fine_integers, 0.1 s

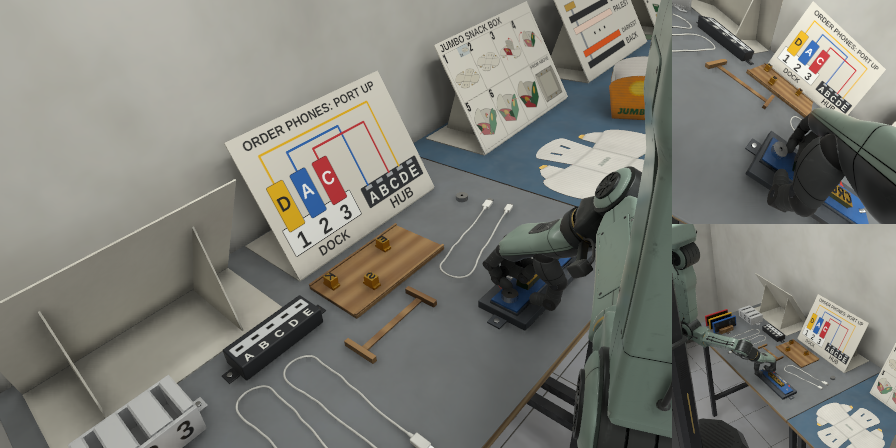R 250 -325 26, 3 -1 -100, 96 -29 3, 18, tips 23 31 128, 23 83 131, 8 53 89, -14 49 79. Base. Camera 115 357 660, 48 -68 -56, -86 -49 -14
25011,-32546,2613,25068,18554,316,1777,2254,3106,12850,2251,8330,13101,791,5257,8931,-1369,4858,7931,0,0,0

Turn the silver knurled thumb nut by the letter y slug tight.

27257,-33349,2704,25093,18539,306,1669,2289,3151,12799,2269,8147,13025,792,5263,8868,-1368,4841,7884,-16,0,-6
